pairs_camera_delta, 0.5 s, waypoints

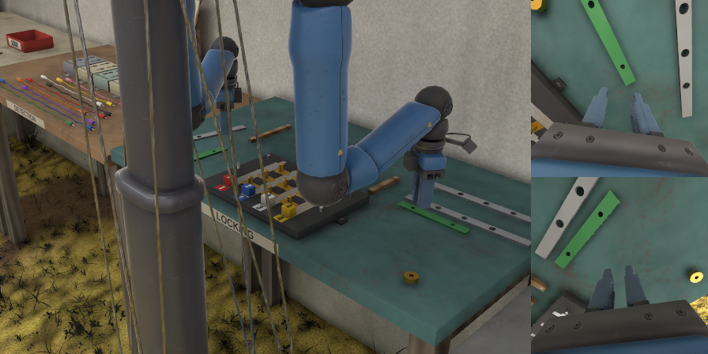R 345 50 1427, 0 90 44, 16 44 -89, 21. L -113 -141 1838, 0 90 44, -6 -44 89, 38. Base. Camera 769, 0 -90 -44

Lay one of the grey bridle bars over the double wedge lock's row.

R: position x=+0 y=+0 z=+0 | L: position x=-85 y=-34 z=+93 rotation rx=+0.2 ry=-24.1 rz=-11.9 | base forward=+0 left=+0 turn_left=+0.0
